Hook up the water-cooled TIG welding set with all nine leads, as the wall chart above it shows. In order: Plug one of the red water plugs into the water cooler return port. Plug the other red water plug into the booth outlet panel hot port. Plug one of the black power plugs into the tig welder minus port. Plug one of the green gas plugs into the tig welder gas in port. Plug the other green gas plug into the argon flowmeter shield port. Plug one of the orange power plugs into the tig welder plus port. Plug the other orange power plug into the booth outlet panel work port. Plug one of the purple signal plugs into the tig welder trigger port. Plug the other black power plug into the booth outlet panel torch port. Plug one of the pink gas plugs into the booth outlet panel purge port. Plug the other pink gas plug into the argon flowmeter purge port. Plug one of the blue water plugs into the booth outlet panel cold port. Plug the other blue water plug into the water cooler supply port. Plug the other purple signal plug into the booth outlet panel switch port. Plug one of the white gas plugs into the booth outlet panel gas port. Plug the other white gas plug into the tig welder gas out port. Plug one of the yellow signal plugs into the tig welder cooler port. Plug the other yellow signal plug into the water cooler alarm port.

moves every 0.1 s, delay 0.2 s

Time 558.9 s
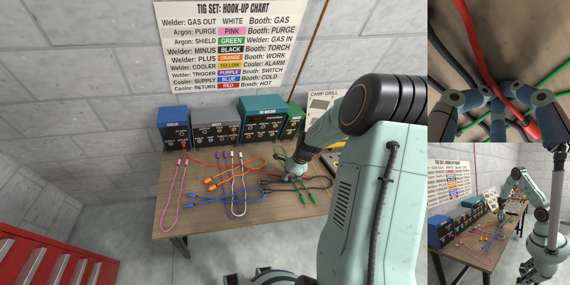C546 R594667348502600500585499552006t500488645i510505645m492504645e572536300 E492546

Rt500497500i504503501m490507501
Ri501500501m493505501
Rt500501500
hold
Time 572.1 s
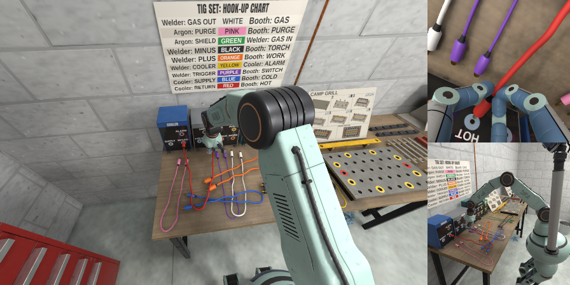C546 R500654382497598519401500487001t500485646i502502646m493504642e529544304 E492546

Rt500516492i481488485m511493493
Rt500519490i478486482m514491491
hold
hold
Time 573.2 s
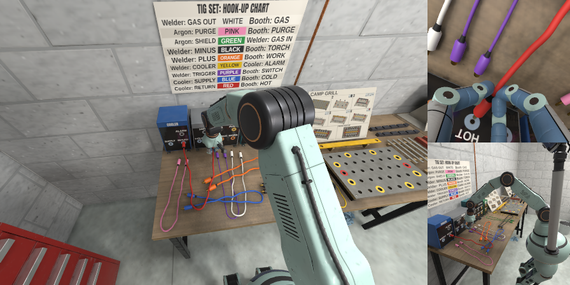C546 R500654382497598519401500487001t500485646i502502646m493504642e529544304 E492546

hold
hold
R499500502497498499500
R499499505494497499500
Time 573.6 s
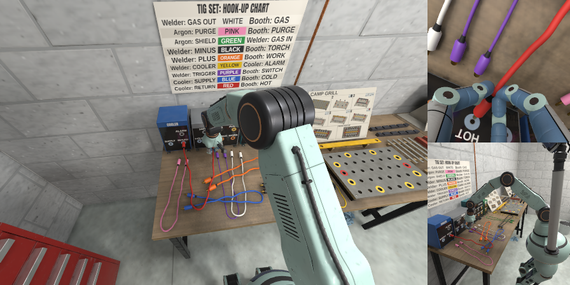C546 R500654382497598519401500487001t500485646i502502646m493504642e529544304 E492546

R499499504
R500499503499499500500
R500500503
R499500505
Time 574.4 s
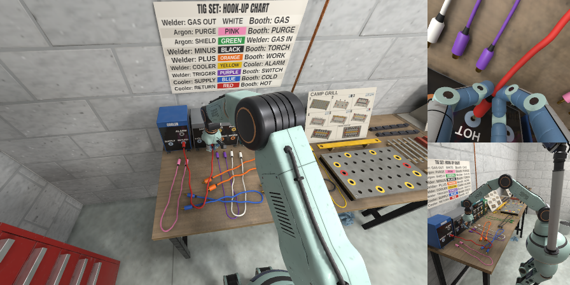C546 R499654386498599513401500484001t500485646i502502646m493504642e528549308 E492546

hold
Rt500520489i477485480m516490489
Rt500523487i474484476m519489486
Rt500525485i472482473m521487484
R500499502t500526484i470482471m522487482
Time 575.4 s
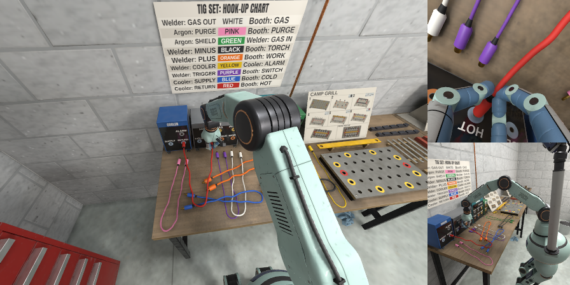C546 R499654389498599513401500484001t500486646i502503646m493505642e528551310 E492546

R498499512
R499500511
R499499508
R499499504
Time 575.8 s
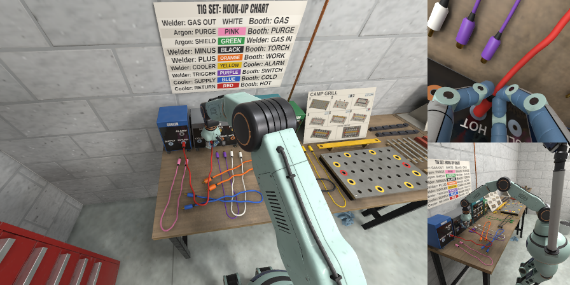C546 R499654391498599512401500484001t500486646i502503646m494504642e527554312 E492546

R500499500
R500499498
R500499497
R500499497
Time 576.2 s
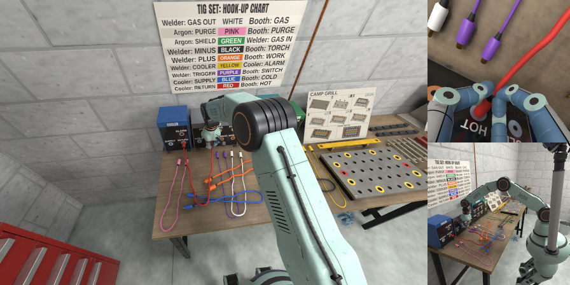C546 R499654390498599513401500484001t500486646i502503646m493504642e528552310 E492546

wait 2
Rt500523486i474484475m519488485
R500499499t500511493i490493489m507495495
R500499498t500496499i511505499m492504503
R500499497t500491501i518509501m487507505
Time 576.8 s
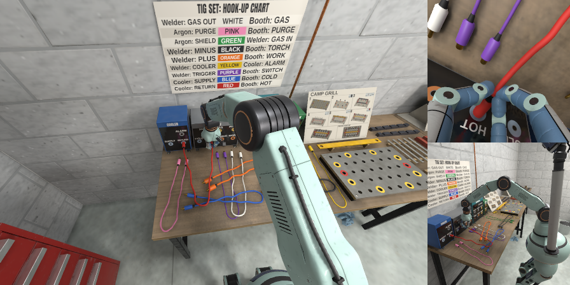C546 R499654389498599514401500484001t500486646i502503646m493504642e528551310 E492546

R500498494t500490501i521509501m485508505
R501496493i517508501m490506503
R501492493t500498500i506503501m496502501
R502487491
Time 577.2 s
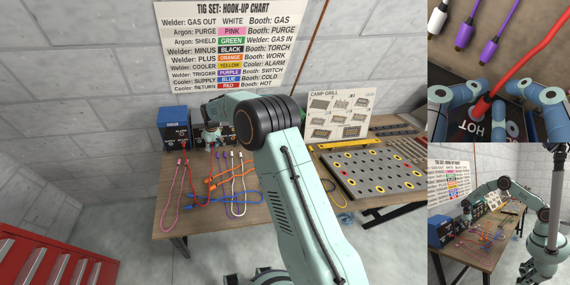C546 R499653387498599514401500484033t500475647i522512646m479512647e528550309 E492546

R508483485i498499501m501500500
R516481480499499500500i498499500
R528487476498496500500
R537496474497492500500
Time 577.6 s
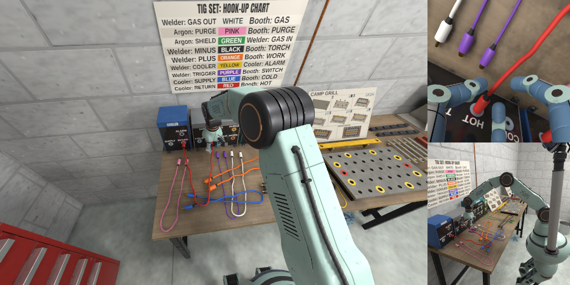C546 R503647382498599514401500484032t500476647i521512647m479512647e531541303 E492546

R542501473497491500500
R543503474497492500500
R543503474497492500500
R544503474497492500500
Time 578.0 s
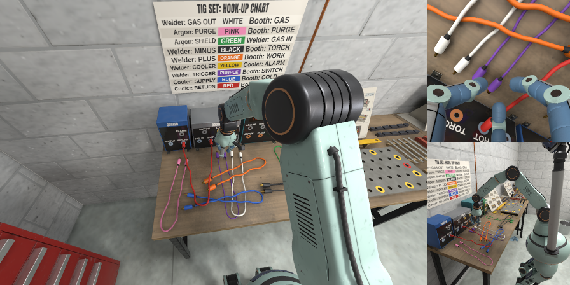C546 R520646370496599510404499472031t500476647i521512647m480512647e540533297 E492546

R544503474497492500500
R543504474497492500500
R542504475497492500500
R542504475497492500500
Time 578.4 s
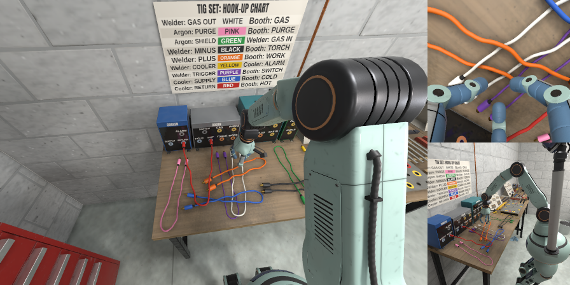C546 R539648358494600506408497461031t500476647i521512647m480512647e548527291 E492546

R544504474497492500500
R542505475497492500500
R533509480498494500500
R524513486499496500500
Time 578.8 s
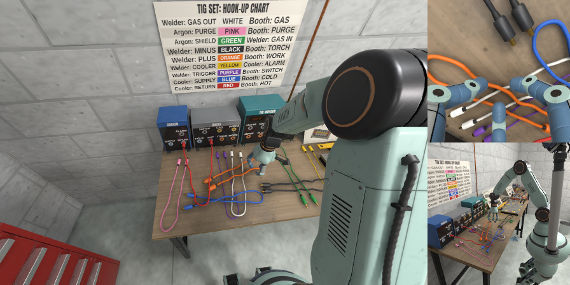C546 R557650347493600501414494450031t500476647i521512647m480512647e556524288 E492546

R513514492
R504511497
R500506500
R500502500
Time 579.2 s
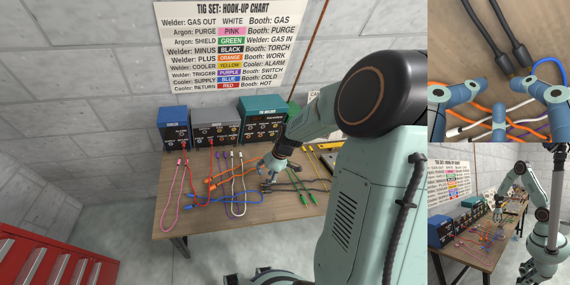C546 R563655343493600500415494447031t500476647i521512647m480512647e559526289 E492546

hold
hold
R502500496500499500500
R503500492500498500500
R503500492
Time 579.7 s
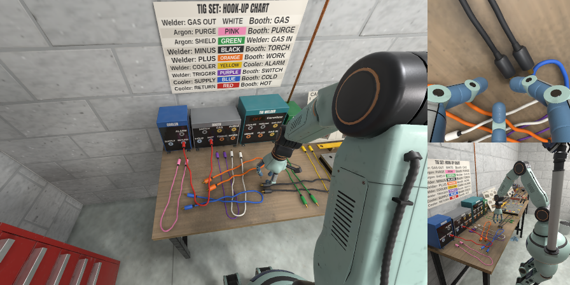C546 R564656343493600500416494447031t500476647i521512647m480512647e559526289 E492546

R503500495499499500500
hold
hold
hold
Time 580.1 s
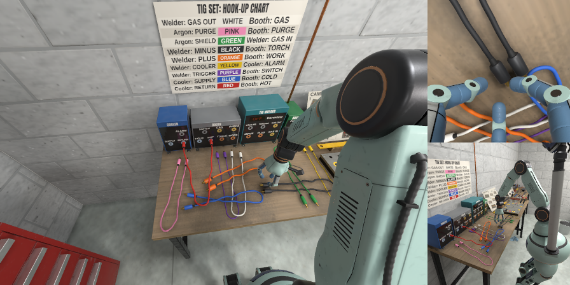C546 R565656340493600499417494445031t500476647i521512647m480512647e559525289 E492546

hold
R505504500
R511510501
R515517502
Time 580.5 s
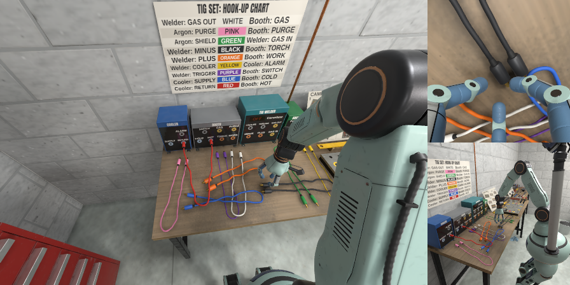C546 R566656340493600499417493445031t500476647i521512647m480512647e560525289 E492546

R515522502501499499500
R509520501
R503516501
R500510500500501500500
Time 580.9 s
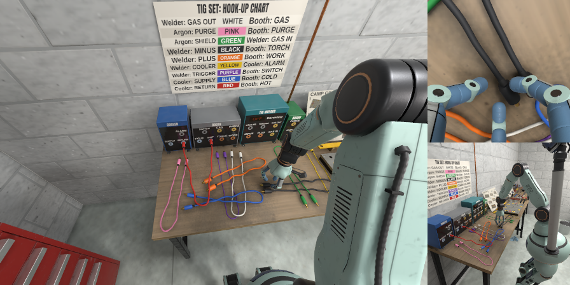C546 R571665341493600500417494444031t500476647i521512647m480512647e563530295 E492546

R500506500
R500503500
hold
hold
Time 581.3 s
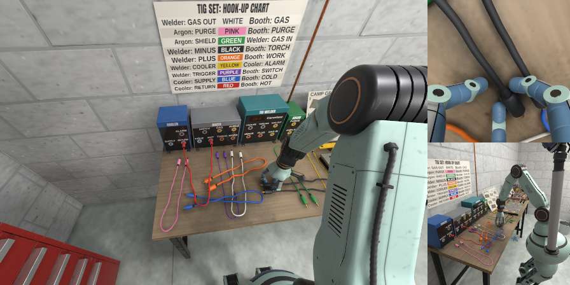C546 R571667341493600499417494445031t500477646i520511647m480512647e563532297 E492546

R501500499500500502500t500505500i496498500m504497500
R502499498500500503500
R502500497500500505500i496498500m504497500
R501500497499500506500t500505500i496497500m505497500
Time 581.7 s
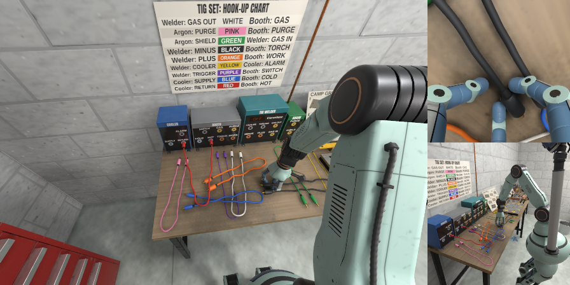C546 R572667341491600500417492445025t500480646i518510647m482510647e564532297 E492546

R501499498499500506500t500504500i499500500m501500500
R501500500500500504500t500504500i500500499
Rt500504500i500501499
R500500500500500501500t500504500
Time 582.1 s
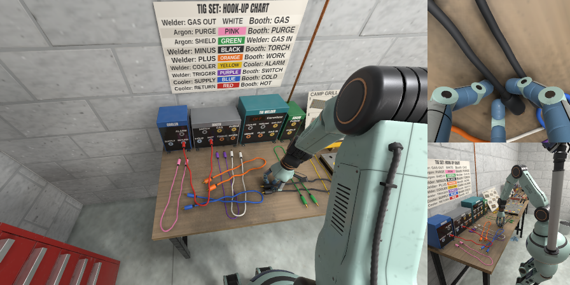C546 R572667340484599499418486445020t500485646i517509647m483509647e567532297 E492546

Rt500504500
Rt500504500
Rt500504500
Rt500504500
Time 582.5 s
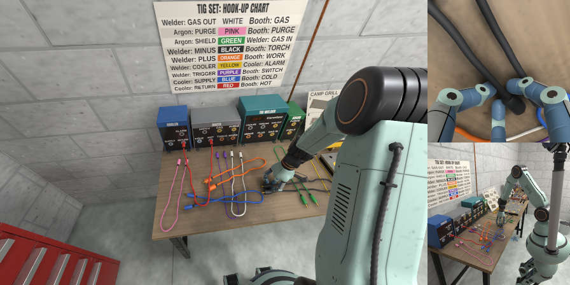C546 R572667340483598499418485445017t500490646i517510646m483510647e567533297 E492546

Rt500504500
Rt500505500
Rt500505500
Rt500505499
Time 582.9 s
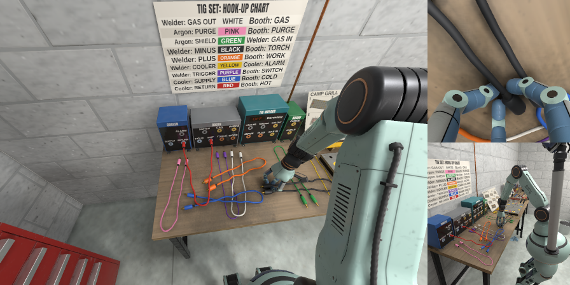C546 R572667340483599499418485445014t500494647i517510646m483510647e567533297 E492546

Rt500504497i495497498m507496497
Rt500509494i488492494m514492493
Rt500512493i484490492m517490491
Rt500512493i483489491m515492492
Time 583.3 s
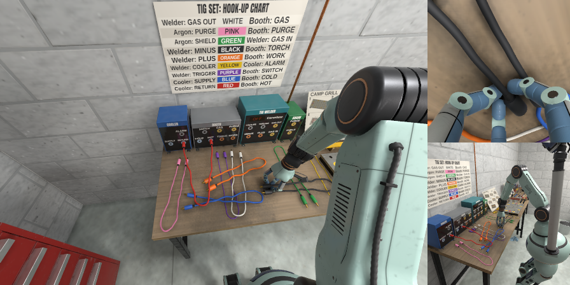C546 R572667340483598499418485445008t500497646i516511646m487507645e567532297 E492546

Rt500514492i481487489m515493491
Rt500516490i478485486m517491489
hold
hold
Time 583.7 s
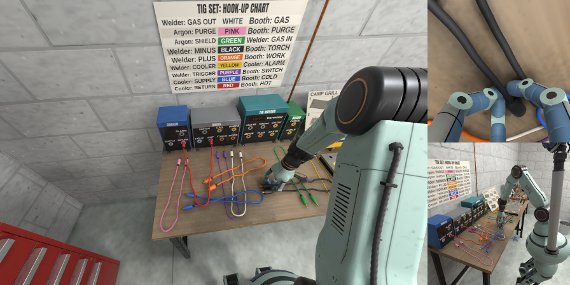C546 R572667340483598499418485445003t500499645i514511646m491504643e567533297 E492546

R500491500
R500483500
R500483499
R500487499
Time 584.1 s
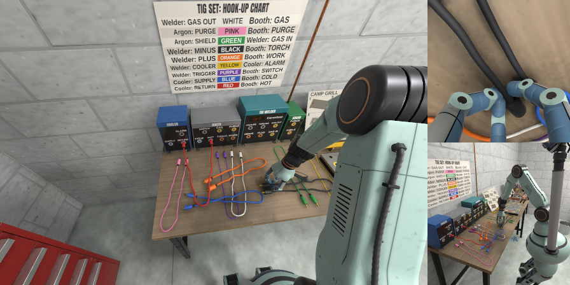C546 R572664340483599499418485445003t500499645i514511646m491504643e566530295 E492546

R500493500t500517489i478484485m518491488
Rt500519487i475483482m520489485
R500500501t500522484i472481479m523488482
Rt500523483i471480477m524487480
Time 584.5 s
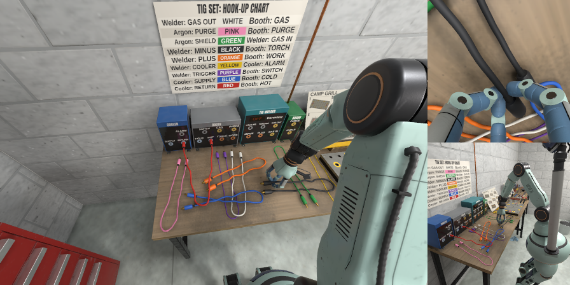C546 R572660340483599499418485445003t500499645i514511646m492504643e566529292 E492546

Rm524487481
R498495504500505500500i472480478
R496487509501513500500
R493479515501523500500
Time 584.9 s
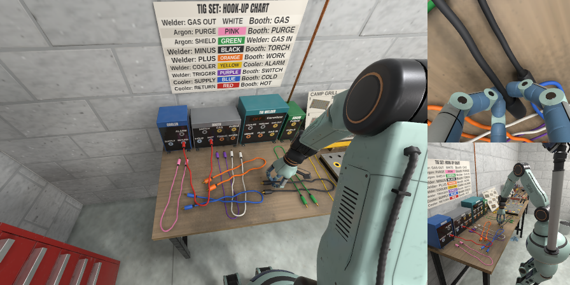C546 R572659341483598499416485447002t500499645i513511645m492504643e565528292 E492546

R491473520501530501500
R489472524501533501500
R489474525501534501500
R489478525501535501500
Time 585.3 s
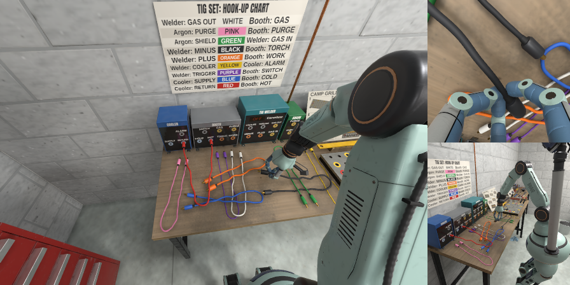C546 R568649349484598508402485485002t500499645i514510645m492504643e562524287 E492546

R489482527501535501500
R489487529501535501500
R488494531501535502500
R488501531501535502500
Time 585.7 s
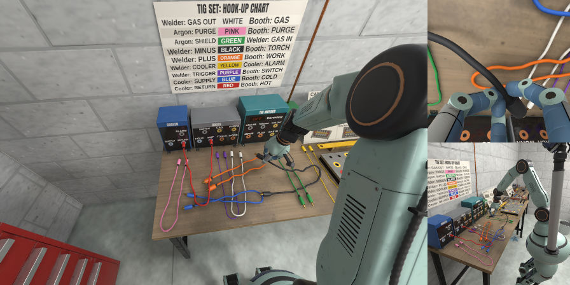C546 R564641361489598517408484535002t500499645i514510645m492504643e559523286 E492546

R490507530501535501500
R492516531501528501500
R494527533501517501500
R496529533501508501500
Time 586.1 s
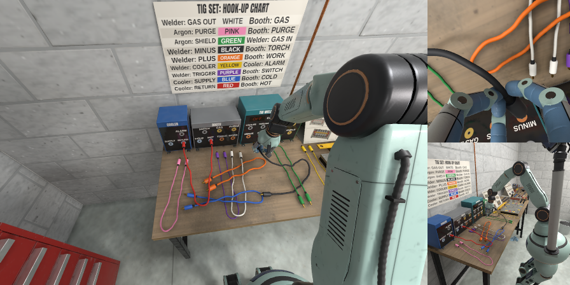C546 R559644375496598521434481573002t500499645i514510645m492504643e556529294 E492546

R497523530
R497515524
R498508517
R499503509
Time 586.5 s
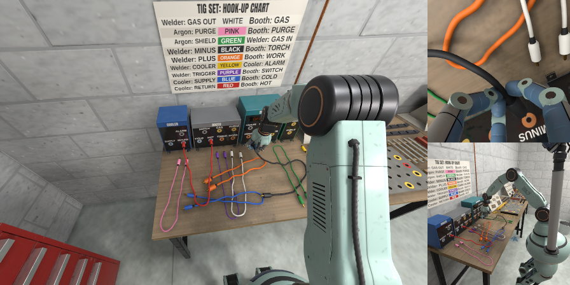C546 R558654387497598522440481577002t500499645i514510645m492504643e556540305 E492546

hold
hold
hold
R499499501499503499500
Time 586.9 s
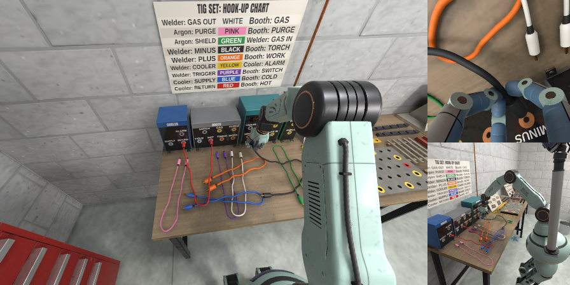C546 R558655390497597522440480577002t500499645i514510645m492504643e556542307 E492546

R499498503498505499500
R498499503
R499499502
R499499503
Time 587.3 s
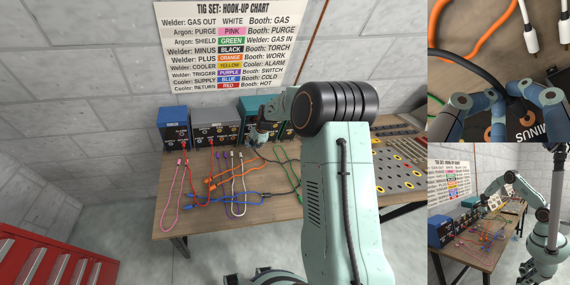C546 R557654391499598521443482580002t500499645i514510645m492504643e555542308 E492546

R499499505
R499501505
R499501505
R499500505
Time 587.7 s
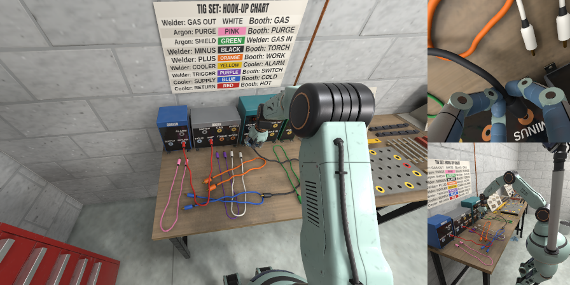C546 R557654392499598521443482580002t500499645i514510645m492504643e555544309 E492546

R499500505
R499500505
R499500505
R500499504
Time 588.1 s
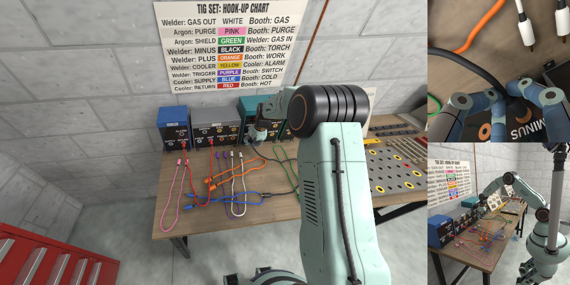C546 R557655395499598521443482580002t500499645i514510645m492504643e555545310 E492546

hold
hold
hold
R499500505
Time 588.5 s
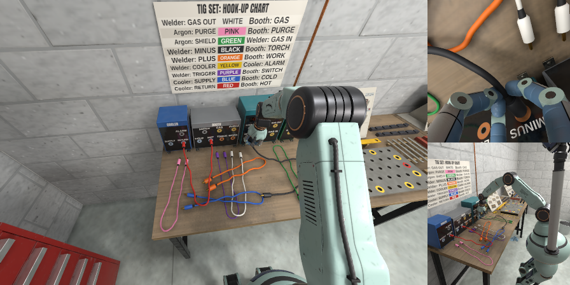C546 R557655395499598520443482580002t500499645i514509645m492504643e555546310 E492546

R498500508
R498499510
R499500510
R498500511
R498499513
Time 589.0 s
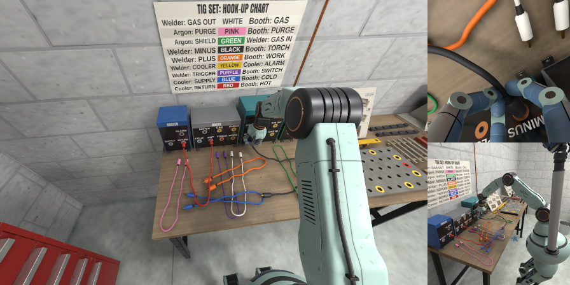C546 R556655397499598520443483580002t500498645i515508645m492503643e555548312 E492546

R498499512m523489482
R498499509
R499499505
R500499501
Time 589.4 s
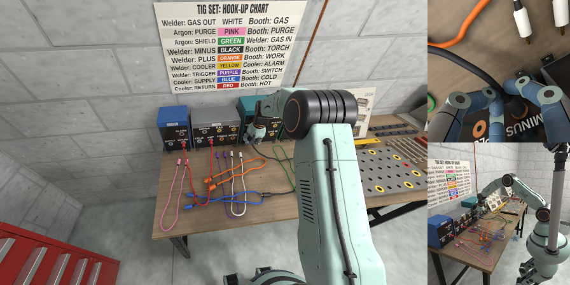C546 R556655399499598520443483580002t500496646i515505645m493501642e554549313 E492546

R500499498
R500499497
R500499497
hold
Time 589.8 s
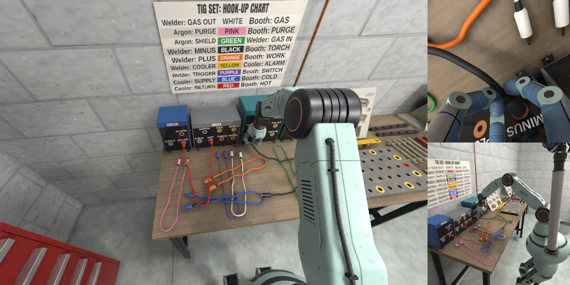C546 R556655397499598521443482580002t500497646i514507645m492502643e555547311 E492546

hold
hold
R499499502
R499499505
R498499507
